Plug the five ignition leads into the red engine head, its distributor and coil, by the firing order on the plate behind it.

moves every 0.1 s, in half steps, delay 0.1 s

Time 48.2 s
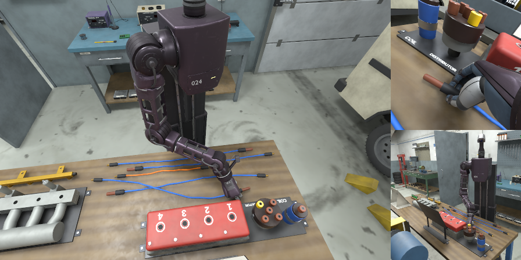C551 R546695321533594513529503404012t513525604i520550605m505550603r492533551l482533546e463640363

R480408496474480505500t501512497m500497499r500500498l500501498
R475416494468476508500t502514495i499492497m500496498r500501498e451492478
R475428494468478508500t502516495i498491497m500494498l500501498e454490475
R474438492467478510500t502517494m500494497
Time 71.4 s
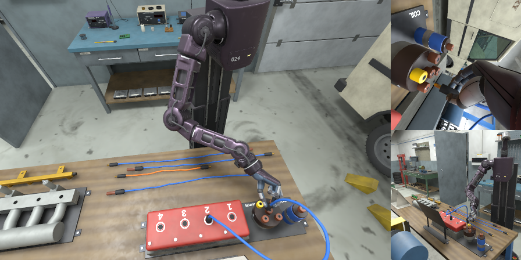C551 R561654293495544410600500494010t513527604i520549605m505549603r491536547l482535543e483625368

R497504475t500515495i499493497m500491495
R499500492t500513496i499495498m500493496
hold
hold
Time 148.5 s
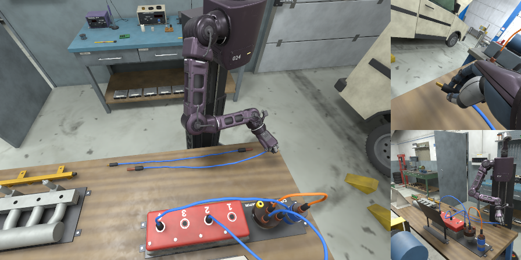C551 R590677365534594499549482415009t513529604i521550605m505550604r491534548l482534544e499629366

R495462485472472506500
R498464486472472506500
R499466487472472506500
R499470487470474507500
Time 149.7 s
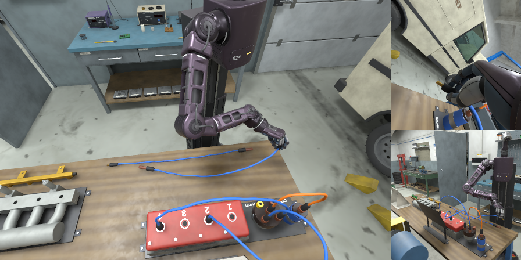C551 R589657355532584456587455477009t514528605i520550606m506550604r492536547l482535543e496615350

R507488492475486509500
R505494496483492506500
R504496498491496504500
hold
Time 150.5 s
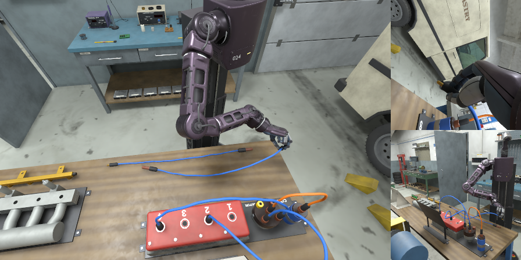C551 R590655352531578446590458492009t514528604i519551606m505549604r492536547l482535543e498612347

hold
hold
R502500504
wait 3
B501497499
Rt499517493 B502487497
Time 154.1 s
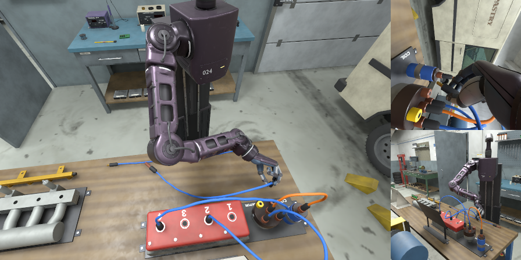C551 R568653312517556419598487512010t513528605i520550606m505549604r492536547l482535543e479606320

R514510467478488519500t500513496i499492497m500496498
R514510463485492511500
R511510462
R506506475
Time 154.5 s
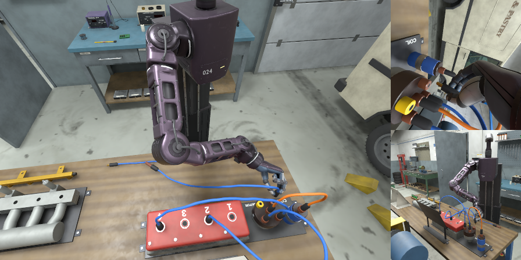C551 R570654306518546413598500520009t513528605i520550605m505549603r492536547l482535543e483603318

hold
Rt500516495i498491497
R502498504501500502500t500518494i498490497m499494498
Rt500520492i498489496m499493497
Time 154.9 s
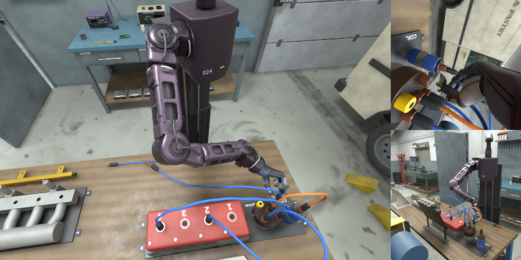C551 R571655302518546413598500520011t513526605i520551606m505550603r492536547l482535543e483603318

hold
hold
hold
hold
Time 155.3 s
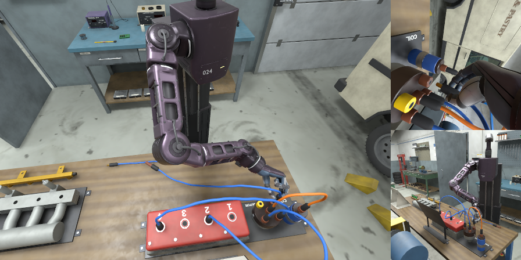C551 R571655302517547413598500520012t513526605i520551606m505550604r492536547l482535543e484602318

hold
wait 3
R502506504500500509500
R503514503497500519500
R503516503497500519500
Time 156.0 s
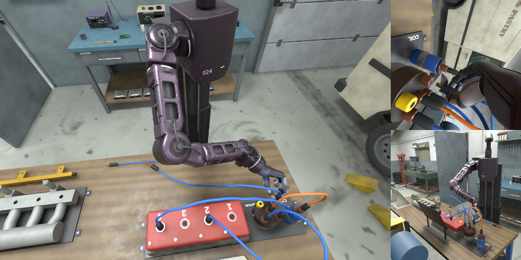C551 R571656302516547413598504520012t513526605i520551606m505550604r492536547l482535543e484602318

R503514503499500512500
R502514504e511498500
R502514504501500502500
R501510502
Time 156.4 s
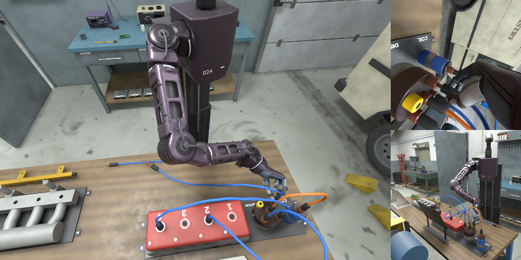C551 R571659302513547413597511520012t513526605i520551606m505550604r492536547l482535543e487602318

hold
hold
hold
R498506501502500499500t503534484i497483493m500487494l500500501
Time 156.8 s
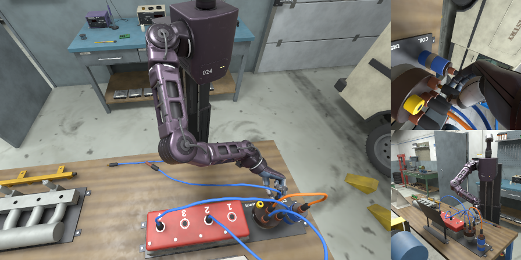C551 R571659302512547413597511520012t512526605i520550606m505550604r492536547l482535543e488602318

R498510501501500497500t508547468i495474486m499480487
R496516500501500497500t509549463i494472484m499478486
R495522498t509549463i494472484m498477486
R494524496m498477485l500500499
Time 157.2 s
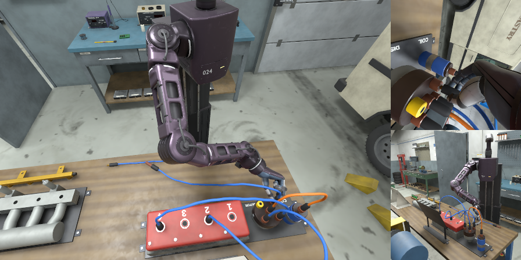C551 R571661303514547413598509520010t511527604i520550605m505550604r492536547l482535543e487603319

R493528494m499476485
R490532492t512548463
R487536490t513549462m499477486
R490532492
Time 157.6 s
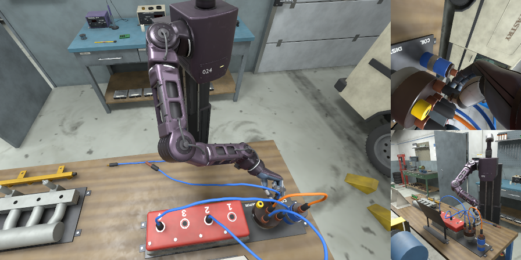C551 R571663303515546413598508521010t509527604i519550605m504550603r492536547l481535543e487604320

R490530492
hold
hold
hold
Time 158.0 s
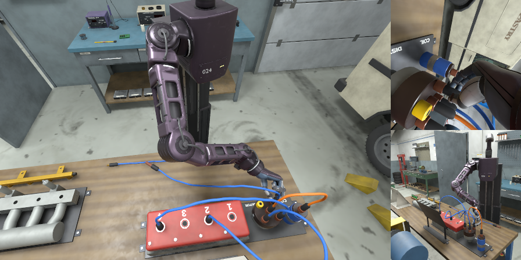C551 R571663303515546412598507521010t509527604i519550605m504550603r492536547l481535543e487605320

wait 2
R491528491
R493518494
R496508495
R499500498
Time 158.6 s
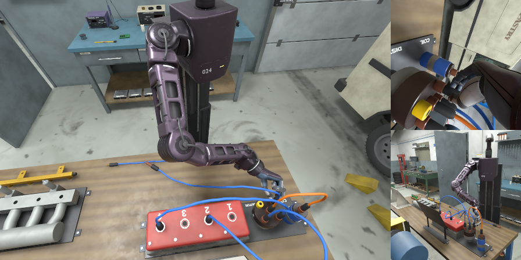C551 R571663303515546413598507520010t509527604i519550605m504550604r492536547l481535543e487605320

R502492499
R503494501
R501494502
R501496502
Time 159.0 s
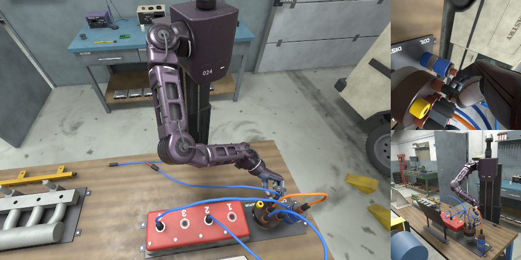C551 R571662302514548413598509520010t513527605i520550605m505550603r492536547l481535543e487604319

hold
hold
hold
Rt502530486i497485494m499488494
Rt499500500i500499500m500499500
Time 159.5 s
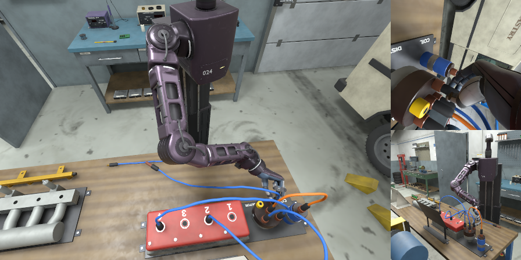C551 R571662302513548413598509520010t513527605i520550605m505550604r492536547l481535543e487604319

Rt500498500i500502500m500502500
Rt500496500i501504500m501504500
Rt500491499i500510499m501511500r500500501l500500501
Rr500499504l501499504
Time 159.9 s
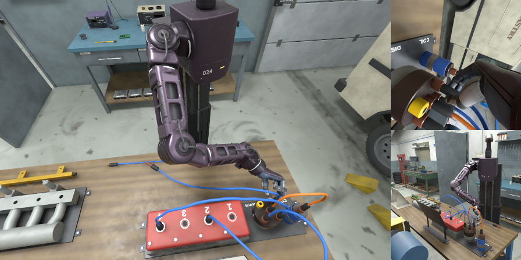C551 R571661302513548413598509520016t514524605i520552606m505551604r492536547l481535543e487604319

Rt499495500i500506500m500505501r500499503l500499503
Rt499500500i500501500r500498505l501499505
Rr500500503
Rt500502500r500501503l501499503
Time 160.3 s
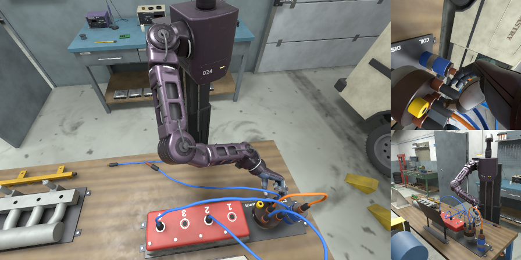C551 R571661302513548413598509520032t513516605i520561605m505560605r492535550l482534546e487604319

Rr500500502
Rl500500501
Rl500500501
R499500507t500498500i500502500m500502500r500499501
R492500530
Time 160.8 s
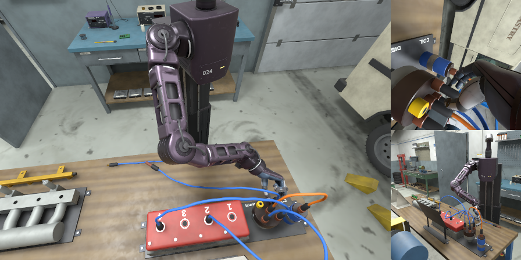C551 R571661302513548413598509520029t513518605i520560605m505560605r492534555l482533550e487604319

R478498554e491506504
R464498567507500510500
R455496562513500520500
R453498552519500529500
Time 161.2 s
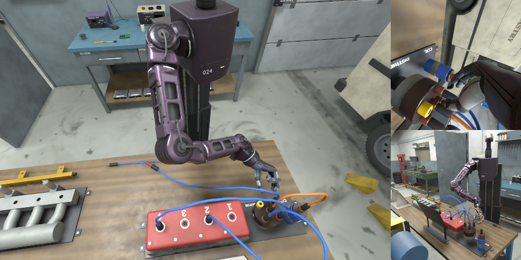C551 R566661313511551415597513520033t512516605i520562605m505562605r492533555l482533550e485604319

R453498541523500531500
R454500534524500533500
R455500531524502533500
R454500529525502532500e498466481
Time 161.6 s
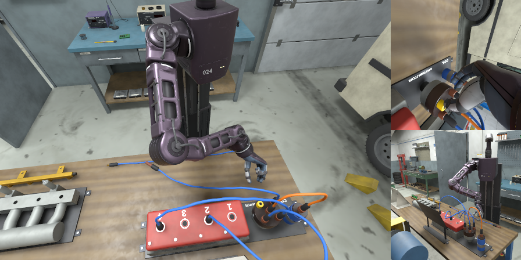C551 R557662320501563422593528523033t512516605i520562605m505562605r492533555l482533550e482600316

R451500528527502532500e494464481
R448500526529500531500e488468483
R445502525528500529500e485472487
R443502525530502528500
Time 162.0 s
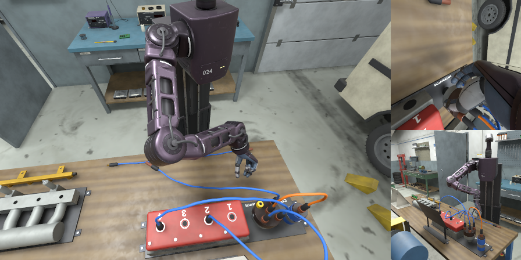C551 R544662326484576437584544531033t512516605i520562605m505562605r492533555l482533550e481594313

R443502524530502528500
R440504523531502525500
R435506522531500525500
R430506525533500525500
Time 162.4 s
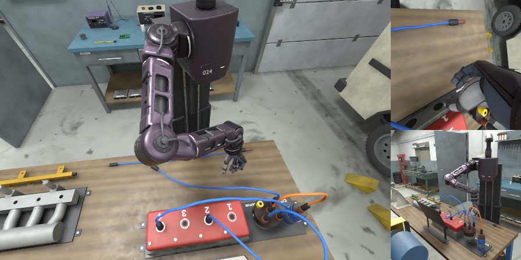C551 R533663331470582452577551539033t513516605i520562605m505562605r492533555l482533550e477589311

R427508524534500522500
R421510524535498519500
R417510524536498517500
R410512525539496513500
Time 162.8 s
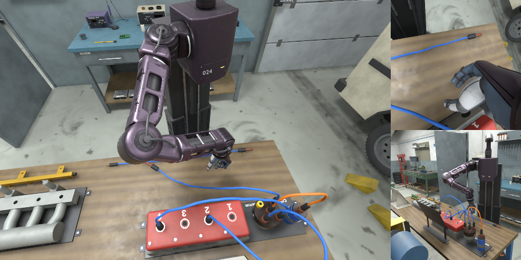C551 R515665337456586474567551554033t513516605i520562605m505562605r492533555l482533550e468586311

R404516525540492511500
R398518526538490507500
R391522527536486502500
R391524527533482496500e425494529
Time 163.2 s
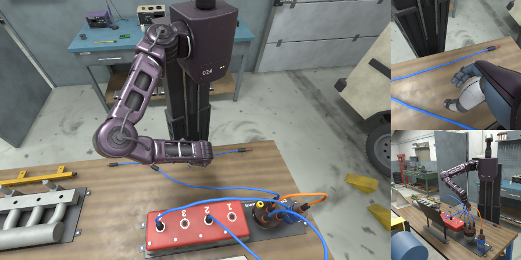C551 R495669342452587495561538570033t512516605i520562605m505562605r492533555l482533550e453584313

R391528527532480492500e432494530
R391534527528478490500
R395538525523476488500
R408542524515482489500
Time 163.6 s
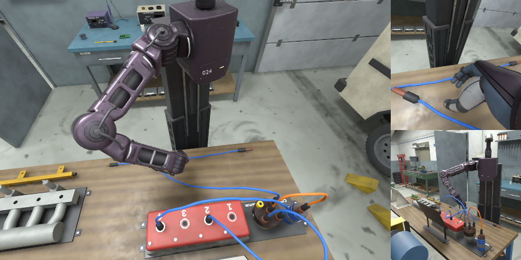C551 R475674347456590506553520582033t512516605i520562605m505562605r492533555l482533550e438584320

R421546520508488494500e466516531
R443546515e478522525
R463540510e491520515
R485524505
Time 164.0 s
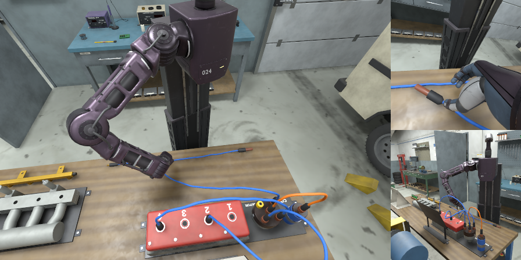C551 R458683351460591510546511588033t512516605i520562605m505562605r492533555l482533550e431587326

R496508502
hold
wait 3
R504498500
hold
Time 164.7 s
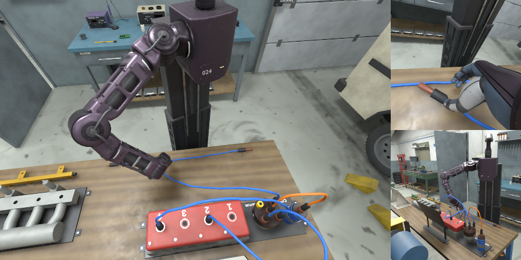C551 R456686351460591509546511588033t512516605i520562605m505562605r492533555l482533550e431589327

hold
hold
R495516502
R486534504
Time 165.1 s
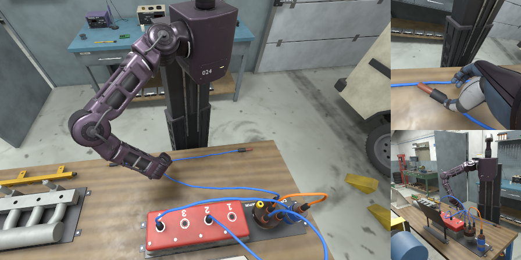C551 R456686351460591509546511588033t512516605i520562605m505562605r492533555l482533550e431589327

R483546506502502499500
R483546506t500506500i500495500m500495500
R485538505
R489528505i500495500m500495500
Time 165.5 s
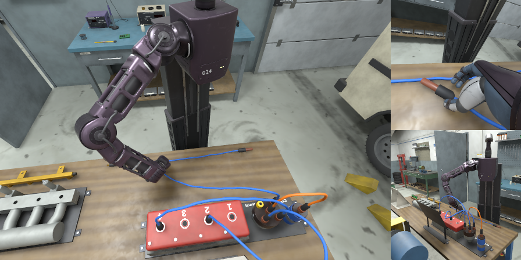C551 R453694352460591510547510588031t513517605i520561605m505561605r492533555l482533550e433594327

R495516504t500505500i500495500m500495500
Rt500504500i500495500
Rt500499500i500495500m500497501
Rt500501499i500499500m500502501
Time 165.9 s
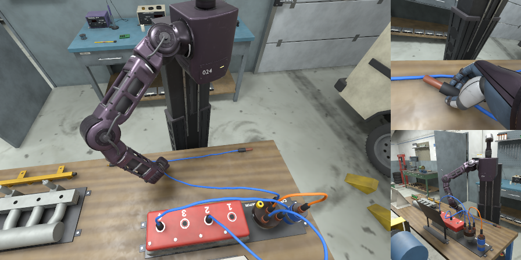C551 R452698353461591511547510588020t513522605i520555605m505554604r492533555l482533550e434596328

Rt501510497i499497499m500499500r500500499l500500499
Rt502518495i499495498m500497499r500500498l500500498
Rt502520493i499491497m500494498r500500497l501500498
Rt501518494m499493498l501500498
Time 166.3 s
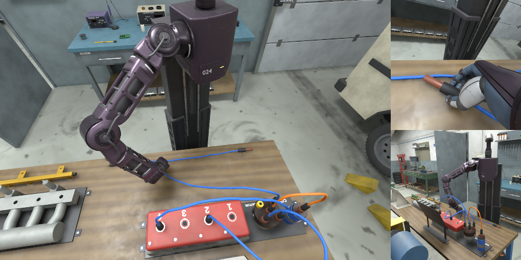C551 R452698353461591511547510588018t513524604i520554605m505554603r492533555l482533550e434596328

Rt501516495i499490497r500500498l501500498
R501488497498500501500r500500498l500500498
R504464494496502500500r500500498l500500498
R509436491488508499500t502512497i499493498m500495499r500500498l500500498
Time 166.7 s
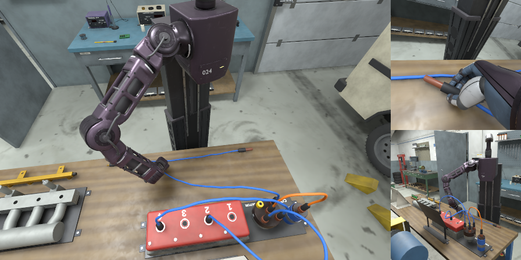C551 R452698353461591510547510588013t512527603i520553605m505553603r492533552l483533547e434596328

R516418486480518496500t502509498i499495498m500496499r500500498
R522414481473524493500t502510497i499494498r500500498l500501498
R527422477470524492500t502512496m500495498r500501498
R528432474470522492500t502514495i498492498m500494498
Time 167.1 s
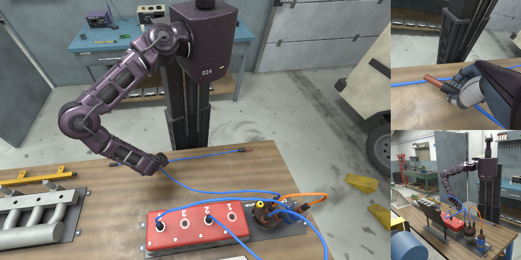C551 R454683349464593502556520580013t513527604i520552605m505552604r492533549l482533545e423583331

R531440471470522492500t502515494i498492497m500494497l500501499
R533448470470522492500t502516494i498490497m500492497r499501499
R532452468470520492500
R532456468470518492500
